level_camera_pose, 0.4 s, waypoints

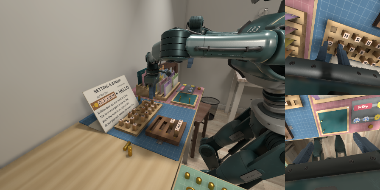R 273 156 791, 0 100 0, 38 0 92, 110. L 53 318 714, 1 100 0, -40 1 -92, 26. Base. Camera 387, 0 40 91, 100 1 0
R568539448500600500538500592110 L513580428501600500460501408026 B500500500

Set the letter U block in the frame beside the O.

L512581431501600501453501412026
